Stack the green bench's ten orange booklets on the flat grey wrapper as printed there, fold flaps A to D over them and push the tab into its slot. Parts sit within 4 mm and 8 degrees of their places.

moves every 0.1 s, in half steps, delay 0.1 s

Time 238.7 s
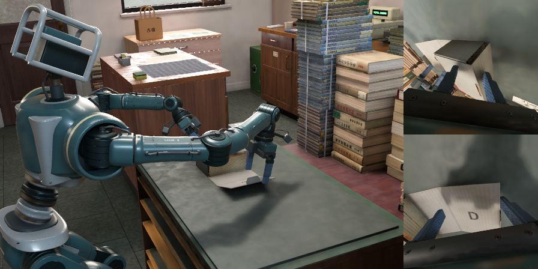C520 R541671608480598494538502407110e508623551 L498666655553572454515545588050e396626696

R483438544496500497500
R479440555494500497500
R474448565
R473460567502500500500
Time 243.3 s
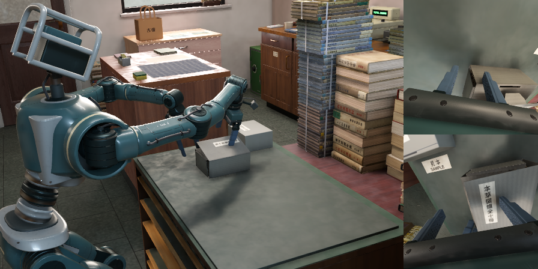C520 R517656660477594524536531412110e494615582 L486669657526596496590477537050e404614693

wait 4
L498500500
hold
L500498500
hold
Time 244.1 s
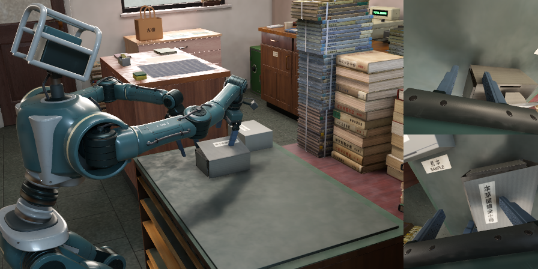C520 R517656660477594524536531412110e494615582 L485669657526596496590477537050e404614693

hold
R499502504
R497506508
R497506508
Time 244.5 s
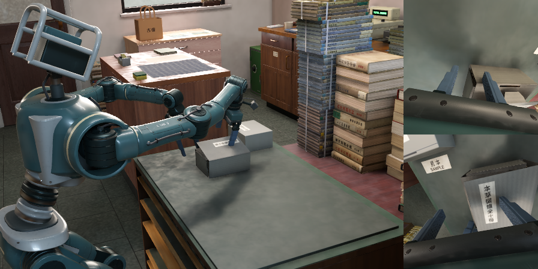C520 R517656661477594524536531412110e493615583 L486669657526596496590477537050e404614693

R497506506
R497506506
R499508506
R499506504
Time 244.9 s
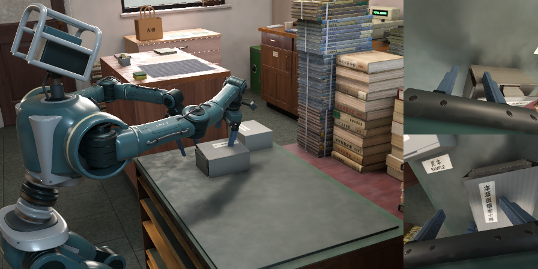C520 R516657662477594524536531412110e492615585 L486669657526596496590477537050e404614693

R500504502
R500504502
hold
hold
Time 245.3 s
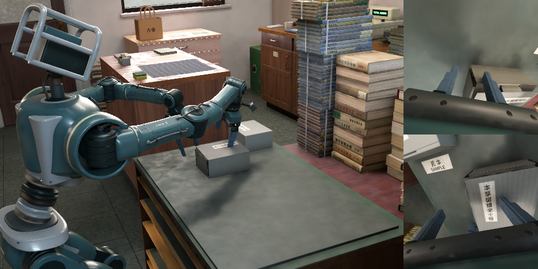C520 R516658663477594524536531412110e491615585 L486669657526596496590477537050e404614693

hold
R500504502
R500506502
R499508504
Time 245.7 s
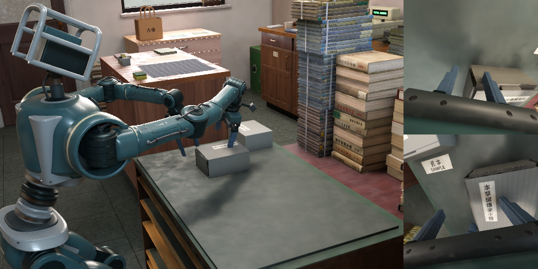C520 R516659663477594524536531412110e491615585 L485669657526596496590477537050e404614693

R497510504
R498512502
R500514500
R500518502
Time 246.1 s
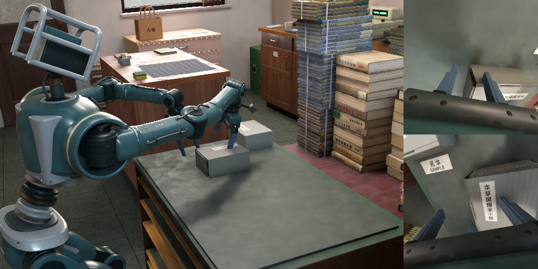C520 R516660663478595524536531412109e491616586 L485669657526596496590477537050e404614693

R500520502 L500502500
hold
hold
R500510500
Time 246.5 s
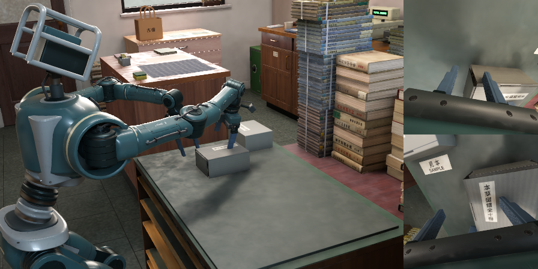C520 R516660663479595523537529412109e491616586 L485669657526596496590477537050e404614693

R500502500
R500496500
R500492500
R500492500
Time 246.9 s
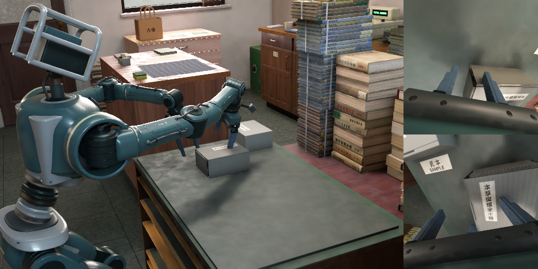C520 R516659663477595523536530412110e491616586 L485669657526596496590477537050e404614693

hold
hold
hold
R500490502 L495498505
R500476500 L486494514
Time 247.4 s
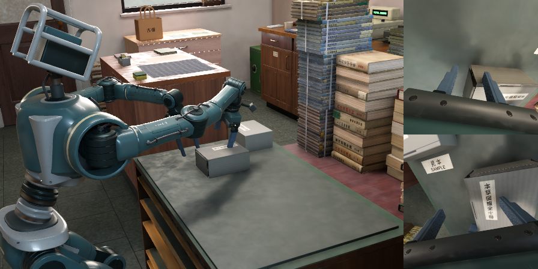C520 R516659663477594524536531412110e491615586 L485669657526596496590477537050e404614693

R499458496 L470482522
R500446486 L456470523500500500540
R500444462 L445460526500500500540
R498452437 L443456528500500500540
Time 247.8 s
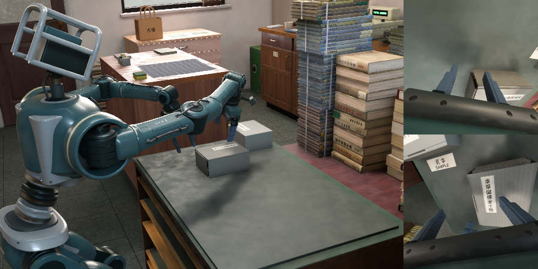C520 R516649661477594524536531412110e495611581 L478664661526596496590477537060e395611698

R500460425 L446456524500500502540
R498464433 L452462521500500502536
R500474451 L465472517
R499484469 L478484511
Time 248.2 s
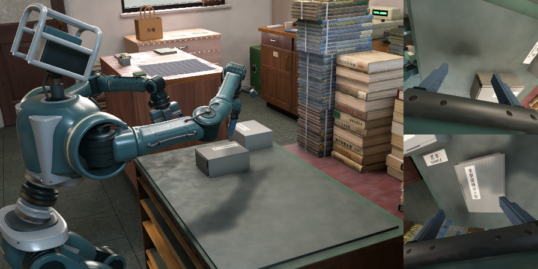C520 R516640647478594524536531412110e503612566 L467655666526596496590477537096e384608701

R498494486 L489494504
Le498494500
L500500500
hold
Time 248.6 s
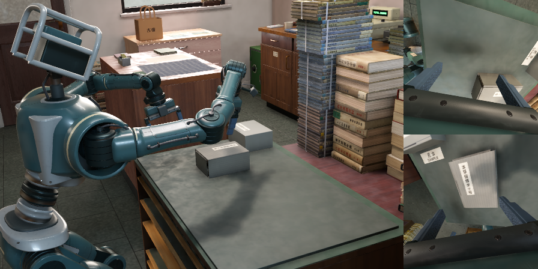C520 R516639644477594524536531412110e504613565 L465654667526597496590478537110e383607701

hold
hold
hold
hold
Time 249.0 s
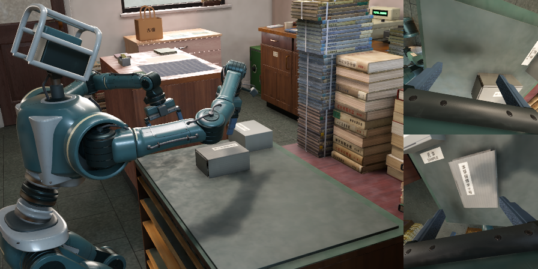C520 R515639644477594524536531412110e504612565 L465654667526597496590478537110e383607701

hold
hold
hold
hold
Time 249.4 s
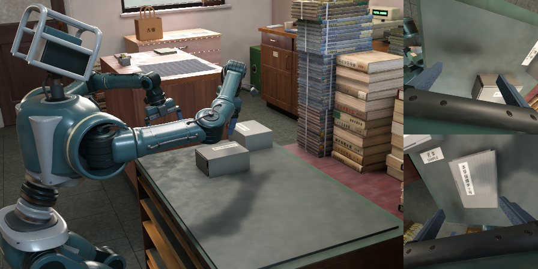C520 R515639644477594524536531412110e504612565 L465654667526597496590478537110e383607701

done
